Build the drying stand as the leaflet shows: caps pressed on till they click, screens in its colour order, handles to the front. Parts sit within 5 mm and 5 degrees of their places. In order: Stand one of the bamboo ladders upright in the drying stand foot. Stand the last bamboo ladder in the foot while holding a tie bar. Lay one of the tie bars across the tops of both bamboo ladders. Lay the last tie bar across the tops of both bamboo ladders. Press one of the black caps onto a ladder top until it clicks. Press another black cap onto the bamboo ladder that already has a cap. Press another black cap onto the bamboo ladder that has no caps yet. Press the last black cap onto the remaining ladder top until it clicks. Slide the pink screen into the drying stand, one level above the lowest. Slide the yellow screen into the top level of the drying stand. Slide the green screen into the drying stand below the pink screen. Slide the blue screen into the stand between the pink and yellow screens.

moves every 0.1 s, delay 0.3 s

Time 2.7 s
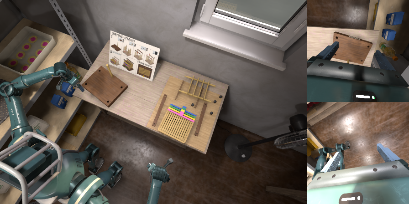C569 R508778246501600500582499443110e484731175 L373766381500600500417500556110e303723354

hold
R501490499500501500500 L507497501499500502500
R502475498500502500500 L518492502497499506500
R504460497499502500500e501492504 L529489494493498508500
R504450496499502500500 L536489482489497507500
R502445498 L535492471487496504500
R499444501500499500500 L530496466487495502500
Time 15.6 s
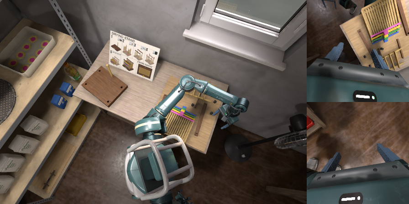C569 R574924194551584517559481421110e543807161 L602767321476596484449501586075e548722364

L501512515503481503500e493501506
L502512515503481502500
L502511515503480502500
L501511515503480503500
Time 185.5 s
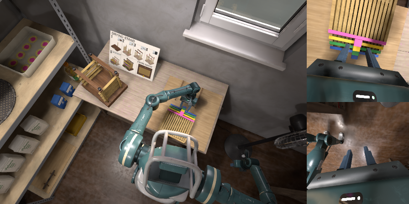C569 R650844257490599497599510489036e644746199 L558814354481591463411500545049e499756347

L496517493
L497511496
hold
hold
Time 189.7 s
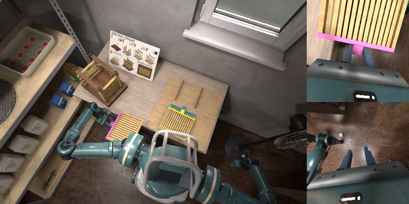C569 R650844257490599497599510489036e644746199 L425809325543586474463491408029e391732274

L453498488499481504500
L454497491499481503500e503501486
L455496495500481503500
L455496498501481503500
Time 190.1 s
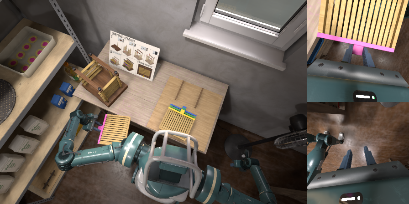C569 R650844257490599497599510489036e644746199 L402808317544589486494487401029e394726259

L456495502501481503500
L457494506501481502500
L458493511501481502500
L458493514502481503500
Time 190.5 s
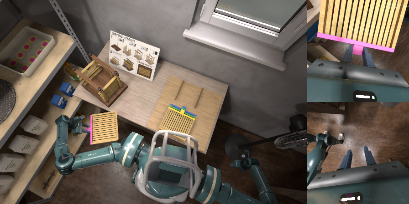C569 R650844257490599497599510489036e644746199 L383807316542591499523488403029e395727257

L459491519503480503500
L461490523503480502500
L462489528504481502500
L463489533505481502500
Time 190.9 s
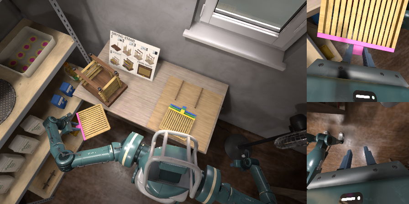C569 R650844257490599497599510489036e644746199 L368804320538592511546491411029e393729260

L467490539505482502500
L473493542505484501500
L488502536503489501500
L501509526
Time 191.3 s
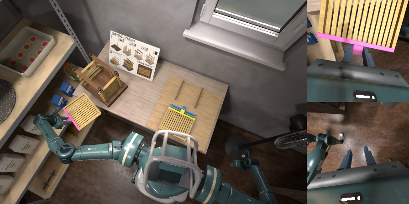C569 R650844257490599497599510489036e644746199 L350799335530591528571498430029e391734273

L507509515501499500500
L504504507501500500500
hold
L501500500
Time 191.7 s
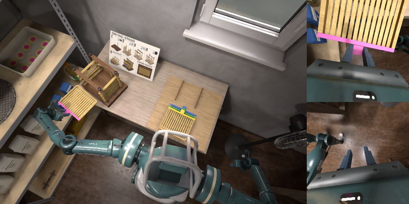C569 R650844257490599497599510489036e644746199 L348801346526591533578500437029e391737281

hold
hold
hold
hold
